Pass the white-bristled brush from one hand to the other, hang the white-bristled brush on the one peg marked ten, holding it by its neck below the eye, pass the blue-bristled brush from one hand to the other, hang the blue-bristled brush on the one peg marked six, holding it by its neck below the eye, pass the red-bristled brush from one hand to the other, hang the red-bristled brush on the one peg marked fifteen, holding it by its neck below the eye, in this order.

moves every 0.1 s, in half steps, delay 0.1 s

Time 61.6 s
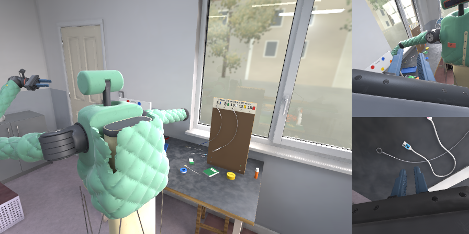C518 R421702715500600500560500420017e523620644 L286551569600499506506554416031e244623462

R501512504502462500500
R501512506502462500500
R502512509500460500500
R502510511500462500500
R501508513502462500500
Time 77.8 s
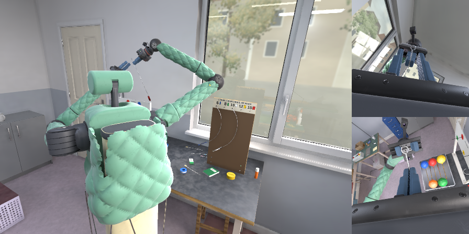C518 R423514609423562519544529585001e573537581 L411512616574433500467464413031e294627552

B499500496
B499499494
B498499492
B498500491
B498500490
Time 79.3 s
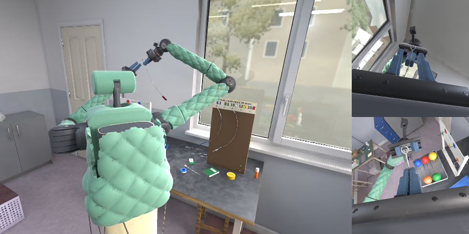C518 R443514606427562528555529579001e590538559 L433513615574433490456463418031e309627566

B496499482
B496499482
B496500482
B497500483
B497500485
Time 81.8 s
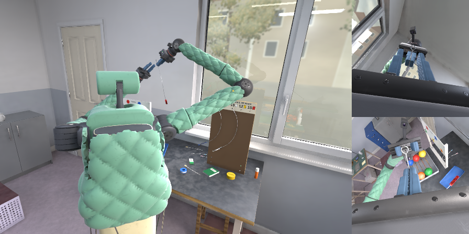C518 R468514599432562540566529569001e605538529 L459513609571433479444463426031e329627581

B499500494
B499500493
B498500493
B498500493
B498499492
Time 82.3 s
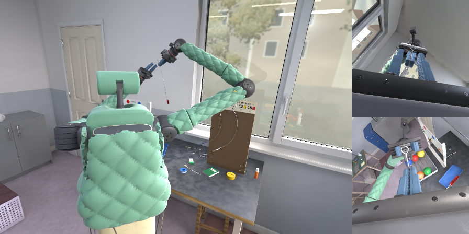C518 R472514598433562541568529567001e607538525 L463513608571433477442463427031e332627583

B498499491
B498500491
B498500491
B498500491
B498500491
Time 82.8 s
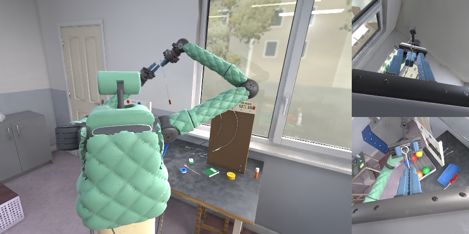C518 R476514596434562543570529565001e609538518 L468513607570433475440463429031e337627585

B498500491
B498499491
B498499490
B499500491
B499500491
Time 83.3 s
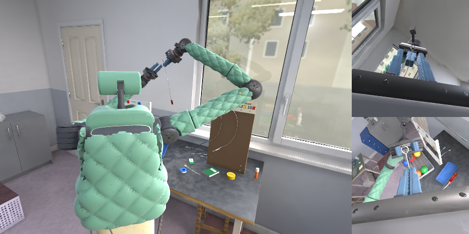C518 R481514594436562546572529563001e612538512 L473513604569433473437463431031e342627588

B498500491
B498500491
B498500491
B498499491
B498499492
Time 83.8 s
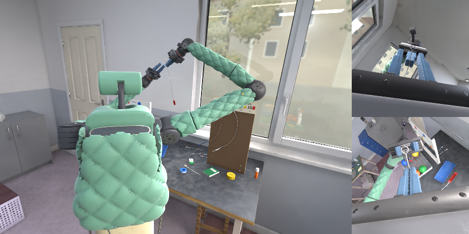C518 R486514591437562548574529561001e614538505 L478513602568433470435463433031e346627590

B498500492
B498500492
B499500492
B499500493
B499500494
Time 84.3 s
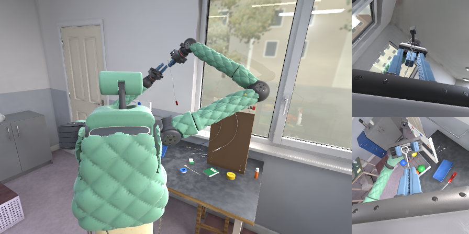C518 R490514589439562549576529558001e615538499 L483513600567433468433463435031e350627592

B499500494
B499500494
B499500495
B499499496
B499499496
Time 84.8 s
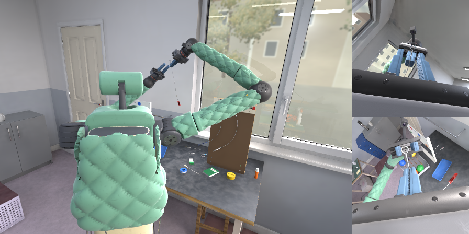C518 R493514588440562551577529557001e616538495 L486513599567433467432463437031e353627593

B499500497
B499500497
hold
hold
B500500499
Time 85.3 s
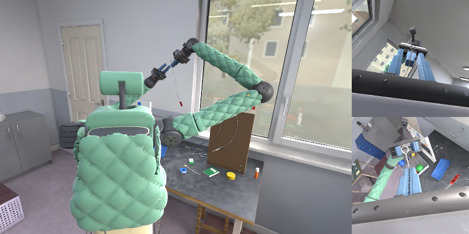C518 R495514587440562551578529556001e617538493 L488513598566433466431463437031e355627594

B499500497
B498500492
B497500483
B495500472
B492499463
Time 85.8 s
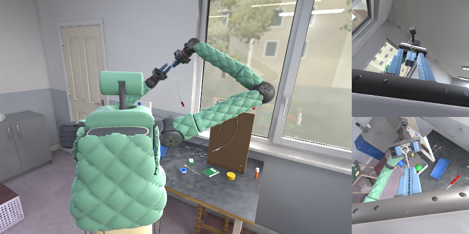C518 R498514585442562553579529554001e618538487 L491513596565433465430463439031e359627595

B490499455
B489499447
B487498439
B485498431
B485499428
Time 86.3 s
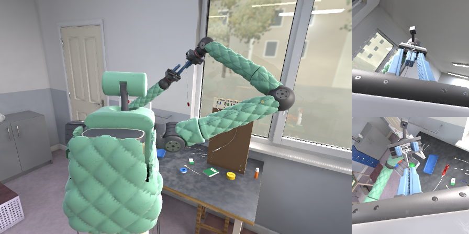C518 R521514567452562562587529539001e622539450 L516513580558433454420463452031e386627602

B484499422
B483498417
B482498417
B481499413
B482499415
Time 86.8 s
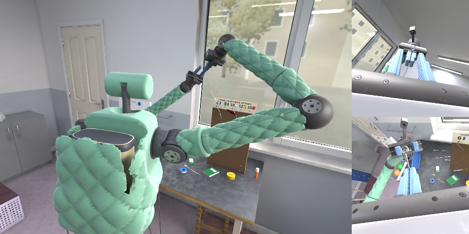C518 R550514532471562573595529513001e615538392 L549513545543433439410463477031e430627603

B482499414
B482498417
B483498422
B484499426
B486499433
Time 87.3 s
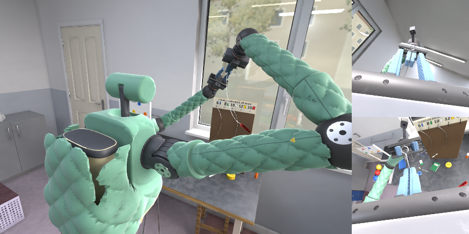C518 R569514486494562579595529485001e589538333 L572513499523433429407463504031e475627590

B487499436
B489499445
B490499453
B492499463
B494499471
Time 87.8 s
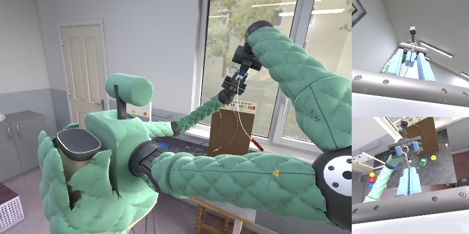C518 R574514452511562578589529465001e561538299 L580513464508433426410463524031e504627573

B496499481
B498500490
hold
hold
hold
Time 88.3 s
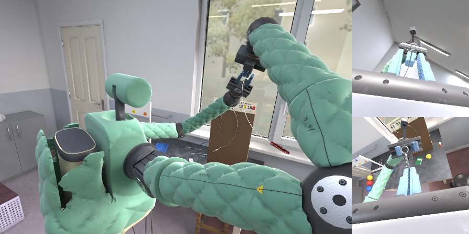C518 R574514442516562577587529459001e552538290 L581513454503433426412463529031e512627567

hold
hold
hold
hold
hold
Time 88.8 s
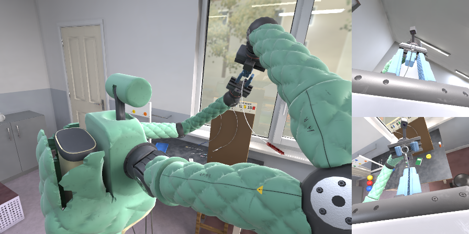C518 R574514442516562577587529459001e552538289 L581513453503433426412463529031e512627567

hold
hold
hold
hold
hold
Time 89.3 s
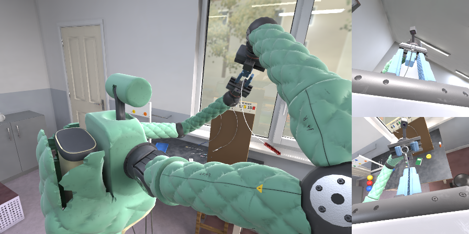C518 R574514442516562577587529460001e552538290 L581513454503433426412463529031e512627567

L489490483
L483484467
L479480456
L482482461
L485482468
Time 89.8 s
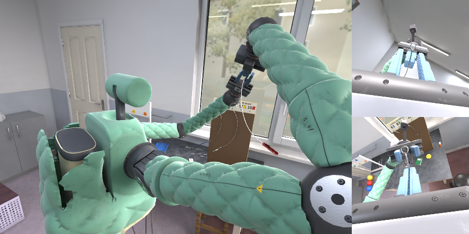C518 R574514442516562577587529459001e552538289 L579511448503433426412463529031e514626564

L489486477
L490492490
hold
hold
L496496501500500500470
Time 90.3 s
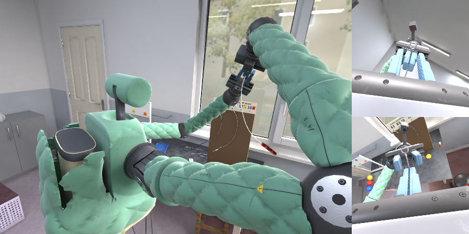C518 R574514442516562577587529460001e552538290 L577508443503433426412463529031e517625562

L496496499
hold
hold
hold
hold
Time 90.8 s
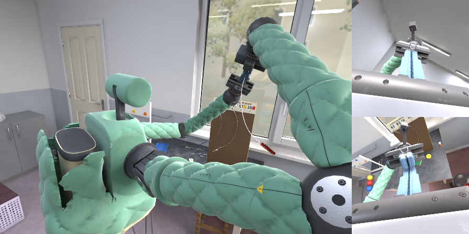C518 R574514442516562577587529459001e552538290 L577508443503433426412463529002e517624561

hold
hold
hold
hold
hold
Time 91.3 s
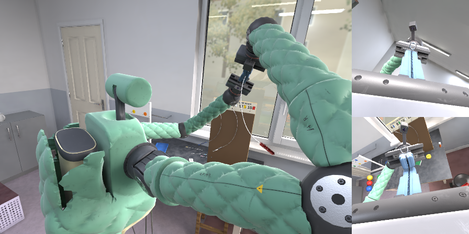C518 R574514442516562577587529459001e552538290 L577508443503433426412463529002e517624562

hold
hold
hold
hold
hold
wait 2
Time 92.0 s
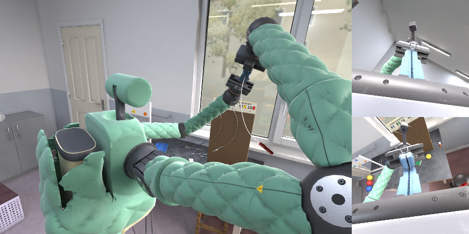C518 R574514442516562577587529459001e552538290 L577508443503433426412463529002e517624562

hold
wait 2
R494496499500500500519
hold
hold
R496498501
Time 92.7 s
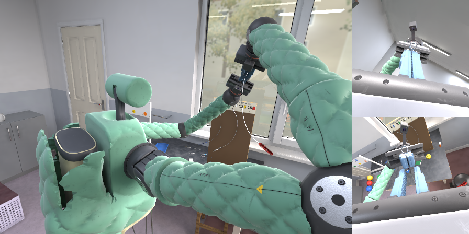C518 R574514442516562577587529459020e552538289 L577508443503433426412463529002e517624561

R494490490
R491472469
R485456449 L499502504500498502500
R484452443 L507512514498490502500
R483454447 L519524527497480503500
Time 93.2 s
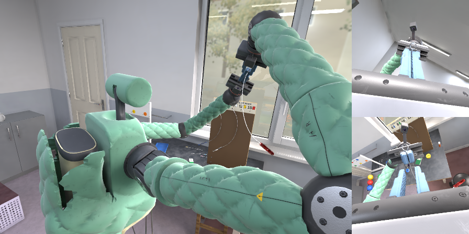C518 R573510436516562577587529459020e552541288 L577509443504433426412463529002e516625562

R487462458 L526530539497472505500
R488472473 L529532544496466507500
L528534541496462509500
R495494497 L528534539496460509500
L528534539496460507500
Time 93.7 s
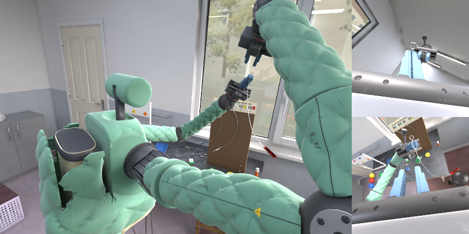C518 R571502427516562577587529459020e550544286 L584517452526432432409459507002e511636565

L528532537496462507500
L528532539498462508500
L526532541498462508500
L525530543500460508500
L524532540500460508500e494540482
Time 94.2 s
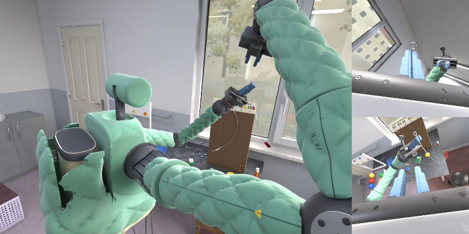C518 R571502426516562577587529459020e551544286 L593526462552433447415452477002e506647564

L523532542500460508500
L524532540500462510500
L524530540500460510500
L523532542500460510500
L523532542500462510500
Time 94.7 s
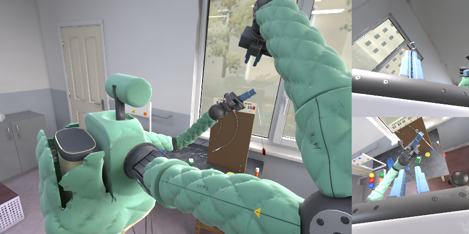C518 R571502426516562577587529459020e551544286 L600535473573439469433446449002e504655562

L521530544502462511500
L519530543502462511500
L518530545502462511500
L517528543500462510500e509520469
L517530543499460512500e511518468
